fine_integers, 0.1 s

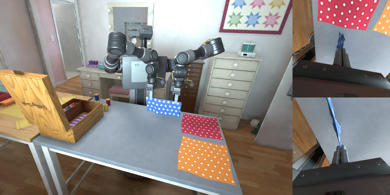R 330 16 153, 0 0 -100, 87 -49 0, 2. L 414 170 153, 0 0 -100, 87 -48 0, 2. Base. Camera 1242 -209 590, -89 18 -42, 19 98 3
32975,1585,15311,-27038,-15904,-19,192,41377,16964,15305,-27059,-15947,52,192,0,0,0

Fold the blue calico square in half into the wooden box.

33822,1714,18125,-27280,-15491,-27,0,42655,16699,18089,-27232,-15446,-114,28,-1,0,2
